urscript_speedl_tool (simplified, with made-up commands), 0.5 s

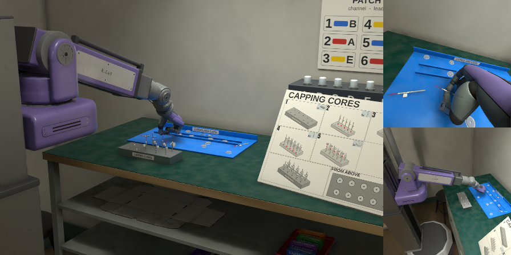R -99 519 1815, -28 94 21, 73 7 68, 0, tips 18 37 104, 19 57 104, 7 34 79, -8 30 72, -18 31 64. Base. Camera 1341, 0 26 97, 100 0 0

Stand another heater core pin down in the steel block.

speedl(in_tool([-0.057, 0.017, -0.026, 0.33, -0.07, -0.95]), a=5)
rq_move(255)
set_thumb([0.000, 0.000, 0.000])
set_index([0.000, 0.000, 0.000])
set_middle([0.000, 0.000, 0.000])
set_ring([0.000, 0.000, 0.000])
set_little([0.000, 0.000, 0.000])
set_base([0.000, 0.000, 0.000])
